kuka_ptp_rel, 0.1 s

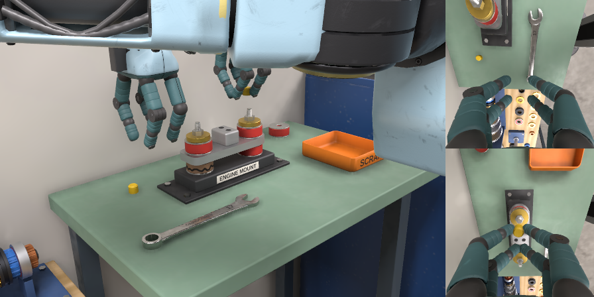R joints 112 18 -111 86 -68 79 62, 493 -44 157, 0 0 -100, -100 1 0, 12, tips 19 -16 131, 19 12 131, -19 7 130, -19 -7 130. L joints 96 54 -91 117 -85 92 -115, 421 187 149, 0 0 -100, -100 -4 0, 26, tips 19 21 131, 19 -21 131, -19 -21 131, -19 21 131. Torso joints 699. Base. Camera -119 495 346, 73 -59 -35, -64 -77 -4

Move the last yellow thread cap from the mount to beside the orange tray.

R: PTP_REL {A1 0.44, A2 1.22, A3 -0.13, A4 2.22, A5 -0.21, A6 -0.35, A7 0.88}
R: GRIP(0.0)
L: PTP_REL {A1 -0.09, A2 -1.63, A3 0.08, A4 -1.38, A5 0.05, A6 0.00, A7 -1.25}
L: GRIP(25.0)
L: SET_thumb({thumb_x 0.0, thumb_y -0.9, thumb_z 0.0})
L: SET_index({index_x 0.0, index_y 1.1, index_z 0.0})
